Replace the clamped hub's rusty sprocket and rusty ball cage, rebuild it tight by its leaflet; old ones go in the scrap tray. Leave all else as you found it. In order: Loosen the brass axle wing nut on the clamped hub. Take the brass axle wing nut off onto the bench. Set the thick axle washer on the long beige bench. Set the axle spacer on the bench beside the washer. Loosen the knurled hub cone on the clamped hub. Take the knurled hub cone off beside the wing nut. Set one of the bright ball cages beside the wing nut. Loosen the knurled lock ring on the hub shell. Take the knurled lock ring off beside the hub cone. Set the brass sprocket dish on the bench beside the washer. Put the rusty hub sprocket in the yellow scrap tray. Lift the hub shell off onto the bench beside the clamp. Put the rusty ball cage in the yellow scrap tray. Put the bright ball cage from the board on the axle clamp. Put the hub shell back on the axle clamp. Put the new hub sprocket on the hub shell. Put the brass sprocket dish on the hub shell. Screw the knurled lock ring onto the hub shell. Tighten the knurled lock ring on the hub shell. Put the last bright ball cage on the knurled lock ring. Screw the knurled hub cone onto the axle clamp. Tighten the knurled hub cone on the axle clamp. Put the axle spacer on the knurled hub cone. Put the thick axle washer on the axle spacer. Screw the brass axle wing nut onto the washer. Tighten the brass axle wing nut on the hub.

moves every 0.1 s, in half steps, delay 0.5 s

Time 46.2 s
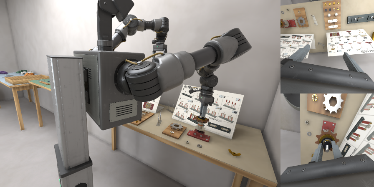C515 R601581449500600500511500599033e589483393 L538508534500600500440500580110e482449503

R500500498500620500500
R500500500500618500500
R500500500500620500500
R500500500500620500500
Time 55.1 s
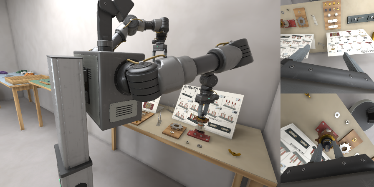C515 R601581449500600500408500461029e593492391 L538508534500600500440500580110e482449503

R500500498500458500500
R500500498500414500500
R500500498500390500500e492476505
R500500498500390500500
R500500500500392500500
R500500500498390500500
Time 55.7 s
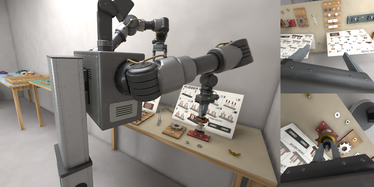C515 R601581449500600500409500459024e593492391 L538508534500600500440500580110e482449503

R500500500500390500500
R500500500500388500500e496492504
R500500500500388500500e500502500
R500500500500390500500
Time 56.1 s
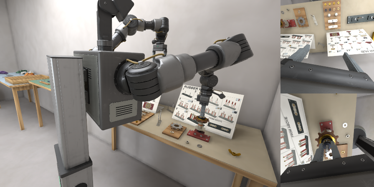C515 R601581449500600500460500408024e592488392 L538508534500600500440500580110e482449503

R500500500500390500500e500500500
R500500500500390500500
R500500500500390500500e502504498
R500500500500390500500
